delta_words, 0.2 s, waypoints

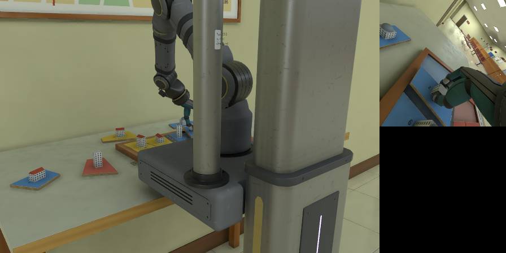R 16 330 1178, 3 100 0, 92 -2 38, 15, tips 13 25 104, 18 52 106, 4 53 105. Base. Camera 378, 0 27 96, 100 0 0

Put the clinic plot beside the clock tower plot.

R right 1 down 8 tipright 1 close 15t500505499i500496499m500498500 B500500500
